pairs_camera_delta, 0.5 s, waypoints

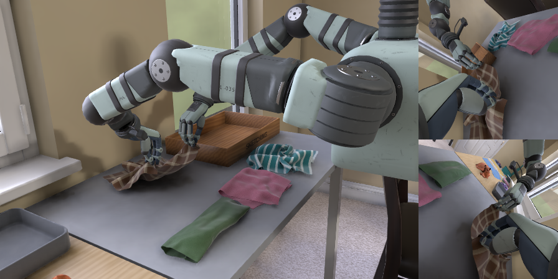R -45 8 1146, -2 96 28, -66 20 -72, 0, tips 12 37 102, 18 48 105, 4 46 105, -10 42 102. L -147 58 1028, 9 92 39, -54 37 -76, 0, tips 12 -38 102, 18 -47 105, 3 -46 104, -10 -42 103. Base. Camera 1223, -4 -94 -33

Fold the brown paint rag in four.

R: position x=+6 y=-71 z=-29 rotation rx=+0.4 ry=-2.6 rz=-1.6 thumb thumb_x=+2 thumb_y=+16 thumb_z=-7 index index_x=-1 index_y=-12 index_z=-5 middle middle_x=+0 middle_y=-6 middle_z=-3 ring ring_x=+0 ring_y=-1 ring_z=+0 | L: position x=+10 y=-68 z=-43 rotation rx=-0.6 ry=+0.1 rz=-0.1 thumb thumb_x=+3 thumb_y=-14 thumb_z=-7 index index_x=-1 index_y=+13 index_z=-5 middle middle_x=+1 middle_y=+5 middle_z=-2 ring ring_x=+0 ring_y=-1 ring_z=+0 | base forward=+0 left=+0 turn_left=+0.0
